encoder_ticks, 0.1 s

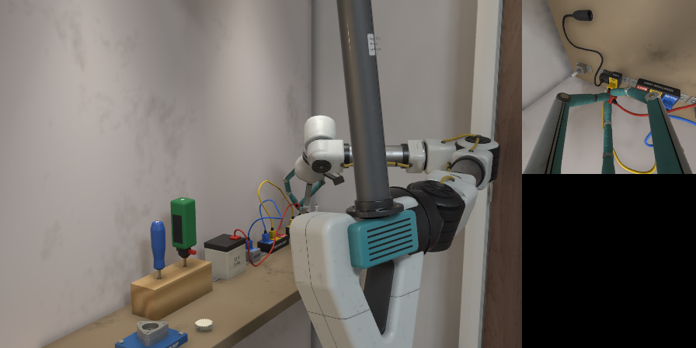R joints 117 74 -104 122 58 -81 -32, 668 -446 109, 56 -29 -77, 20 96 -21, 7, tips 0 -4 194, 12 2 197, -12 4 197. Torso joints 228. Base. Camera -611 755 590, 75 -62 -22, -64 -77 -2
3382,2887,868,3436,2704,1126,1687,7,0,-4,194,12,2,197,-12,4,197,228,0,0,2048

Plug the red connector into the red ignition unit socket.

3377,2896,895,3429,2748,1154,1784,20,0,5,191,-23,-5,181,22,-7,181,228,0,0,2048
